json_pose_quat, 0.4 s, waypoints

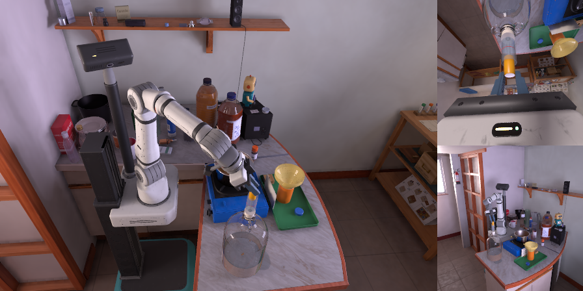R 462 -334 1358, 60 -5 -80, 8 100 -1, 22. Base. Camera 275 -935 2037, 8 77 -63, 100 -7 4
{"arm": {"position": [0.462, -0.334, 1.358], "rotation": [0.315, 0.037, 0.948, -0.015], "gripper": 0.022}, "base": [0.000, 0.000, 0.000]}

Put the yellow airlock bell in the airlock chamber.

{"arm": {"position": [0.462, -0.334, 1.339], "gripper": 0.001}}
